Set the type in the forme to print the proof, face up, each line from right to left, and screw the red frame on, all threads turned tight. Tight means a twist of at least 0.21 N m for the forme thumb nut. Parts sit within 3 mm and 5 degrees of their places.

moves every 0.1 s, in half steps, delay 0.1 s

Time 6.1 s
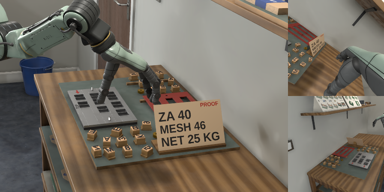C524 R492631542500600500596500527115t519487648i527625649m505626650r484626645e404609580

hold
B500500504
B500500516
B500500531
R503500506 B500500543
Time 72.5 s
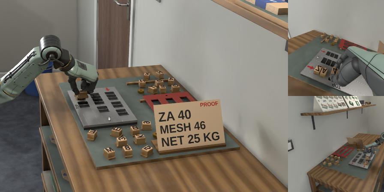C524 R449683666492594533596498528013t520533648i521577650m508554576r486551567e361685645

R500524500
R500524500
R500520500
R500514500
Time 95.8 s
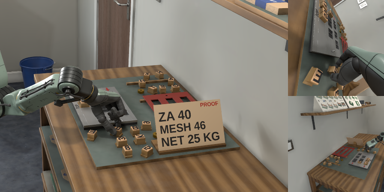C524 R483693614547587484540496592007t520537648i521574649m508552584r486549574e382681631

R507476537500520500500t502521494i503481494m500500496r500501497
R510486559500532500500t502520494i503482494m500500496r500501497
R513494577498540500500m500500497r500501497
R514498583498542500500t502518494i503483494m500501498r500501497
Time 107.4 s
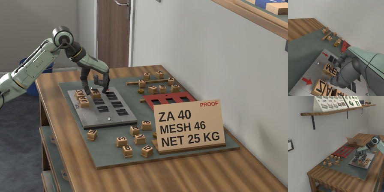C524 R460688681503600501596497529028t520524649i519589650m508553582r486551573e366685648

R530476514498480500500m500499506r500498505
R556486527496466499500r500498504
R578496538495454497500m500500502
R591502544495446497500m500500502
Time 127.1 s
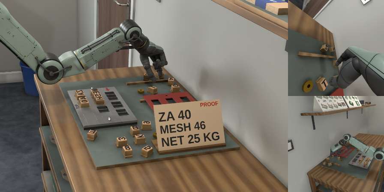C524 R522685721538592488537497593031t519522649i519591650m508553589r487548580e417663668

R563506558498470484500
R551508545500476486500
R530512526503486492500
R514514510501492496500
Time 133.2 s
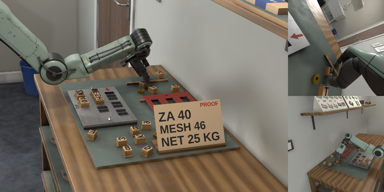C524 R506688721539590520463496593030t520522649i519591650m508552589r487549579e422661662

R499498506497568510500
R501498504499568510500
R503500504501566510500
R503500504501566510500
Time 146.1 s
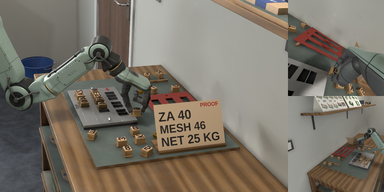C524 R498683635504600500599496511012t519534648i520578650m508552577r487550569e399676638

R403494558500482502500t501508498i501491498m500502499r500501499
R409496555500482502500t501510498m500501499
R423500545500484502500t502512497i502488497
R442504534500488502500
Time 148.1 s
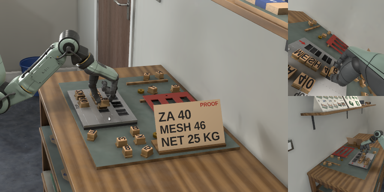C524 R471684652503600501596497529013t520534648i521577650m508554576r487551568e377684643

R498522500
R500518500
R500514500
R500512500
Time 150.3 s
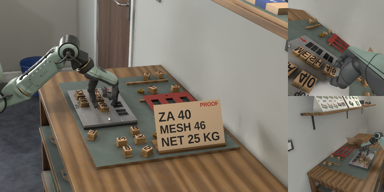C524 R471687652503600501596497529029t519523648i519589650m508553582r487549574e374684644

R529484550506518503500m499499505
R540494573510528503500r500500502
R549500592514536502500m500500502
R554504601516540502500
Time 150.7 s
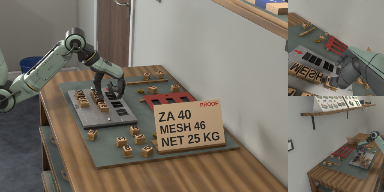C524 R477684663502600506599497515030t519522648i520590650m508552588r487548579e381683646

R557504603516540500500
R555502603516540498500
R555502605516540496500
R555504605518542496500
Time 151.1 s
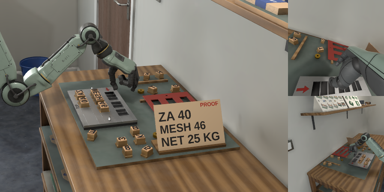C524 R489684685504598517599498484031t519522648i520590650m508553589r487548580e390680655

R555504605517542494500
R555504605515540492500
R553504608515540492500
R553504606515540490500
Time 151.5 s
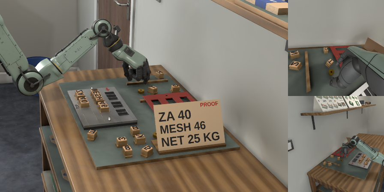C524 R502685709515596526589499454031t519522648i520590650m508553589r487548580e399674668

R550504598513538490500
R545504589511534490500
R539502579509532491500
R536502570509528491500
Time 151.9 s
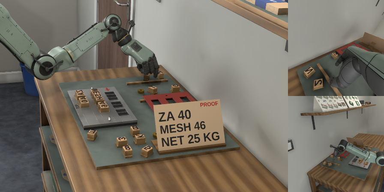C524 R513686731528592528572499431031t519522648i520590650m508553589r487548580e408663684

R533502566507524491500
R528506557505522493500
R525506549505518495500
R519510536505514495500
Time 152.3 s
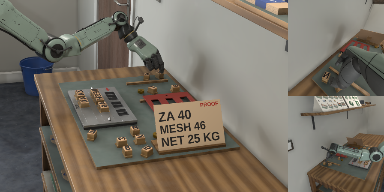C524 R521686746539588526557499418031t519522648i520590650m508553589r487548580e415650697

R509510521
R503510508500504498500
R502506502
hold
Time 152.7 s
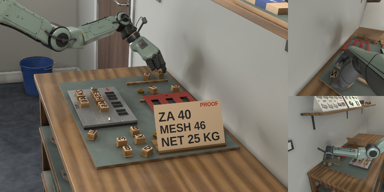C524 R524688751543587525551499414031t519522648i520590650m508553589r487548580e418643702

hold
hold
hold
R500510500502500500500t500503500i500497500
R500522500t500506500i500493500
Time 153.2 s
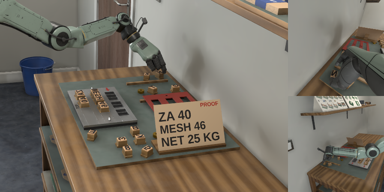C524 R524689751544587524551499414031t519522648i520590650m508553589r487548580e418642702

R500524498t500509500i501490500
R500518498t500510500i501490500
R500510500t500503500i500496500
R500504500t501512498i502487497m500500497r500501497
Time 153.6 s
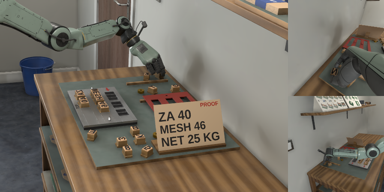C524 R524693751544586525551499414017t520531648i520581650m508553589r487548580e418643702

Rt500503499i500494499m499500500r500501500
Rt501514497i502485496m500500497r500500498
Rt502524492i504476491m500500496r500500496
Rt502525492i504476491r500500496
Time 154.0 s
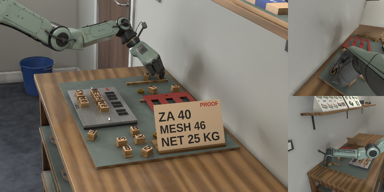C524 R524694751544586525551499414013t520533648i521577650m508553587r487549578e418643702

R500498500t502523493i504478493m500500496r500500497
R500484500t502521494i504479493m500500496r500500497
R500468498t502520495i503480494r500501497
R493458491500494500500t502517495i502482494m500500496r500501497
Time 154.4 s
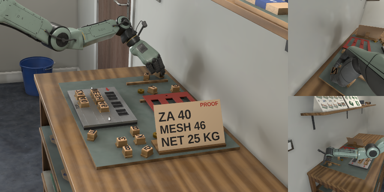C524 R524691751544586525551499414012t520534648i522577650m508553581r487549573e418643702

R485458480500488500500t502515496i502484495r500501497
R478472471500482500500t502514497i502486496m500500497r500501497
R473486463500478500500t502513497i502487497m500501497
R468496462500476500500t501512497r500501498
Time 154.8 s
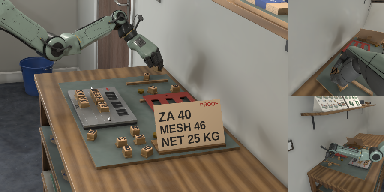C524 R520684746541586530560499420013t520533648i521577650m508553578r487550569e414651697

R468496460500476500500t501511497i501488497
R465496454500472500500t501510498i501490497r500501499
R460498447500468500500t501509498i501491497
R456498442500466500500t501508498i501492498
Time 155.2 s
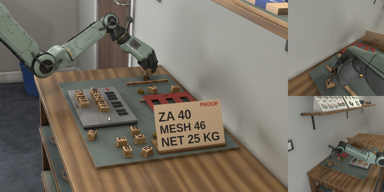C524 R512683737534586537575499434014t520533648i521577650m508554576r487552567e406664685

R453498438500462500500t501509498
R445496427500456500500t501511497i501489497
R436496418500450500500t501512497i502488497
R432496415500446502500
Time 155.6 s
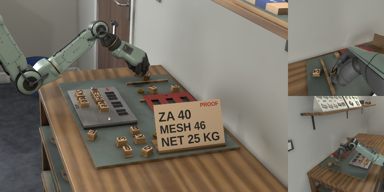C524 R500682722521586546592499460013t520533648i521577650m508554576r487552567e395675669

R431496413500444502500i502487497
R434496414502444500500
R436496418502446500500
R443498427500452502500t501511498i501489497
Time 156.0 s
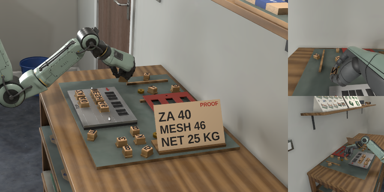C524 R484681704502586551600498500013t520533648i521577650m508554576r487552567e384681653

R453500440500460502500t501510498
R468508458500472502500t501509498i501490497
R483512478498484502500t501508498i501492498
R495512491
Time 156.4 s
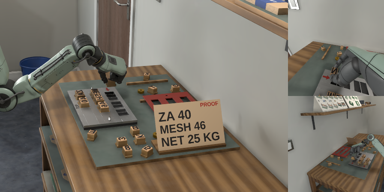C524 R474682692489586549597497526014t520533648i521577650m508554576r487552567e381683647

R499508496i501493498
R500504498500500502500i501492498
Rt501509498
Rt501510498i501490497
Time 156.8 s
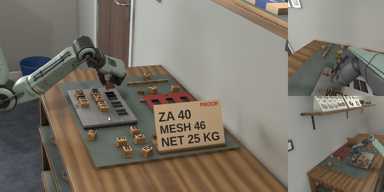C524 R473683692487586549596498528014t520533648i521577650m508554576r487552567e380683647

hold
hold
Rt501512497i501489497
Rt501513497i502489497
Ri502488497
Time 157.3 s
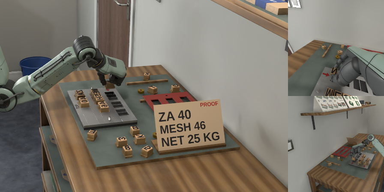C524 R473683692487586549596499528014t520533648i521577650m508554576r487552567e380683647

hold
R502504500
R502512500t501512498
R502520498
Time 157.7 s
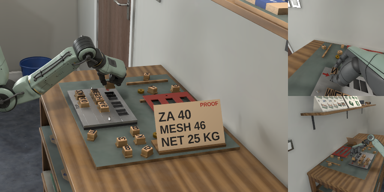C524 R473683692487586549596499528013t520533648i521577650m508554576r487552567e380683647

R500524498t501511498i501489497
R500522500t501509498i501490498
R500516502t501508498i501492498
R500512500t501507498i501493498
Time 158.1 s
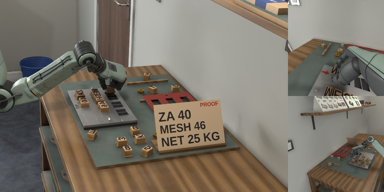C524 R474688691487586549596499528014t520533649i521577650m508554576r487552567e378683646

R500512500498500500500t501505499i501495499m500500501r500500501
R500510500m500500502r500499502
R500504500t501509498i501493498
Rm500500501r499500500
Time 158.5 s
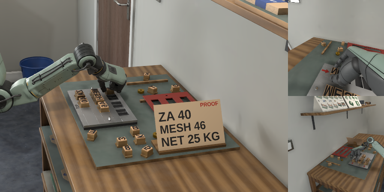C524 R474691691487587548596499528014t520532649i521577650m508554577r487551568e377683646

R500500500t501508498m500500499r500501499
Rt501509498i501492498
Rt500504499i500496499
R500502500t500500501i500500501m500500501r500499501
Rt500499500i500501500
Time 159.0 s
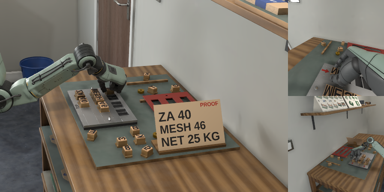C524 R474691691487587548596499528014t520532649i521577650m508554576r487552568e377683646

hold
R500500500t500499499i500501499
R500498500t500499500i500501500
R500496500t500495500i499505500
R500496500t500492500i499509500m500499506r500499505
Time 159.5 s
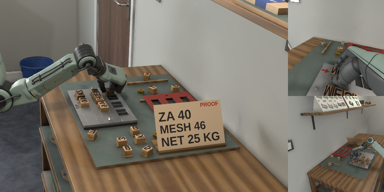C524 R474691691487587548596499528017t520530648i521579650m508554578r486551569e377683646

R500490500t500492500i499510500m500500505r500498507
R500480500t500496500m500500507r500498508
R499472494500504500500m500500506r500499505
R498472484500512500500m500499506r500500503
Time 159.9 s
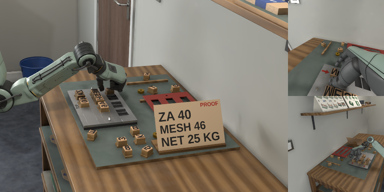C524 R474688691487587548596499528030t520522649i519589650m508553583r487549576e378683646

R493480467500524500500r500500502
R488490445500538502500
R486498427500552500500
R484502417500560500500
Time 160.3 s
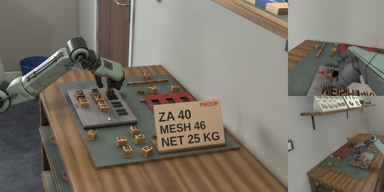C524 R473684684496587550600500510030t520522649i519590650m508552589r487548579e374684646

R482504412500564500500
R484504411500566500500
R484504411498566500500
R484504411498566500500
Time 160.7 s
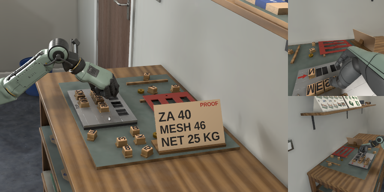C524 R470684665519586547593500463030t520522649i519590650m508552589r487548579e358685645

R484504413498566500500
R484504415498566502500
R486504415498568502500
R488504415498568500500
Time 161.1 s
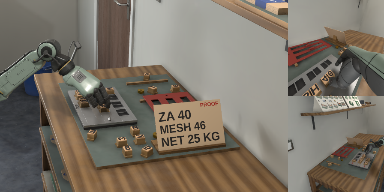C524 R467685645539586532564500423030t520522649i519590650m508552589r487548579e351685645

R488504415498566500500
R488504415498566502500
R491504419498564502500
R492504426496560503500
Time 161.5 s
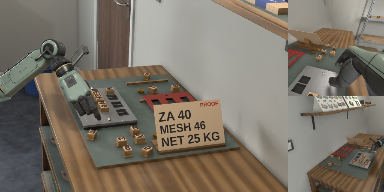C524 R464685625550586510518501402030t520522649i519590650m508552589r487548579e355685645

R493506438498550502500
R495506450498540502500
R497510464498528502500
R498514482498516500500
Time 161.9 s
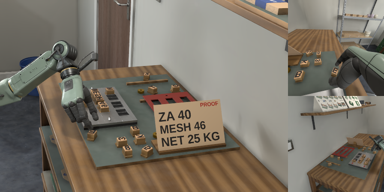C524 R463686610549587490480500402030t520522649i519590650m508552589r487548579e364685645

R499510492
R500506498500502500500
hold
hold
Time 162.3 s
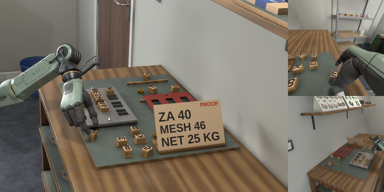C524 R462689607548587486473499404030t520522649i519590650m508552589r487548579e365685645

hold
hold
R500512500500502500500t500504500i500496500
R500522500498504500500t500507500i501493500
R500524500t500510500i501490500
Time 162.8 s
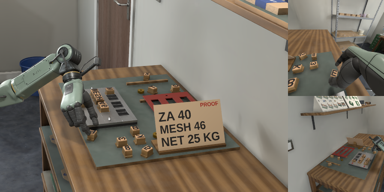C524 R462690607548587486472500404029t520523649i519589650m508552589r487548579e365685645

R500518500t500503500i500496500
R500512500t500507498i500492498m500500499r500500499
Rt500499500i500498500m499500501r500500501
Rt499502500i500497500
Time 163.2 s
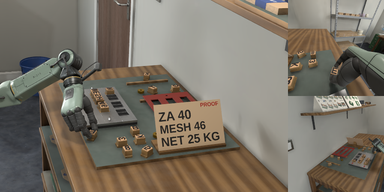C524 R462694607548586484471499404016t520531648i520581650m508552589r487548579e363685645

Rt500505499i501495499m500501500r500500499
Rt502520495i503481494m500500497r500500496
Rt503530490i505471489m500500496
R500498500m500500496r500500496
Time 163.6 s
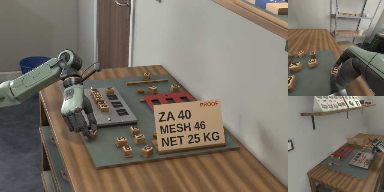C524 R462694607548586485471499404013t520533648i521578649m508553588r487548578e363685645

R500486500m500500496r500500497
R500472500t503526491i504475491m500500496r500500497
R501460506500494500500t503524492i504476492m500500496r500501497
R504456516500486500500t503522493i504478493m500500496r500501497
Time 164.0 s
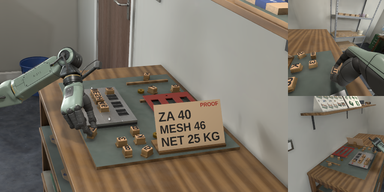C524 R462691607548586485471499404011t519535648i521577649m508553583r487548574e365685645

R507466533500472500500t502520494i503479493m500500496r500501497
R507482553500456500500t502518495i503481494m500500497r500501497
R509492567500442500500t502517496i503482495m500501497r500501497
R512496575502436500500t502516496i503483495r500501498
